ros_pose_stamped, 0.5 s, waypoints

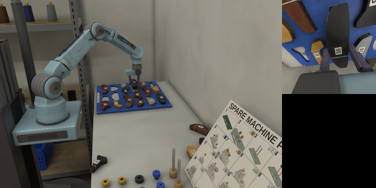R 551 385 836, 0 1 -100, -100 -2 0, 45. Base. Camera 350 -1164 1367, 13 92 -37, 99 -15 -3
pose: {position: {x: 0.5505, y: 0.3845, z: 0.8358}, orientation: {x: -0.714, y: 0.700, z: 0.002, w: 0.001}}
gripper: {position: 0.0448}
base: {forward: 0.0000, left: 0.0000, turn_left: 0.000}

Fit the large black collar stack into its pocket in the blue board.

pose: {position: {x: 0.5506, y: 0.3847, z: 0.8333}, orientation: {x: -0.714, y: 0.700, z: 0.003, w: 0.001}}
gripper: {position: 0.0367}
base: {forward: 0.0000, left: -0.0001, turn_left: 0.000}
